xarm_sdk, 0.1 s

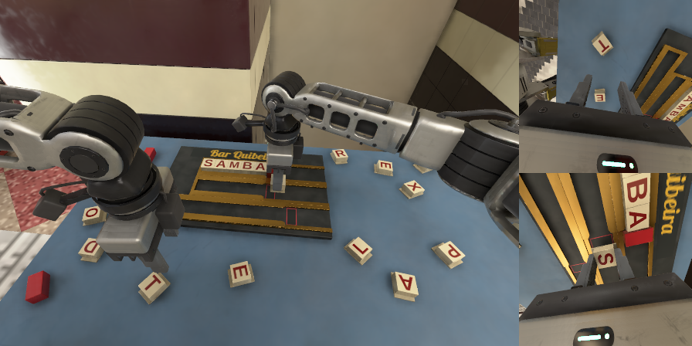R 500 -42 58, -1 0 -100, 99 -10 -1, 33. L 297 144 123, 0 0 -100, 100 -2 0, 48. Base. Head 0 46. Camera 121 0 468, 70 0 -72, 0 -100 0
right.set_servo_cartesian([499.8, -42.3, 58.1, -179.6, 0.2, 84.2])
right.set_gripper_position(253)
left.set_servo_cartesian([297.2, 144.2, 122.6, -179.9, 0.3, 88.9])
left.set_gripper_position(369)
base.move(0.0, 0.0, 0.0)
head.move(0.0, 45.9)

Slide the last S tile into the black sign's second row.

right.set_servo_cartesian([499.7, -41.3, 45.1, -179.8, 0.0, 84.3])
right.set_gripper_position(172)
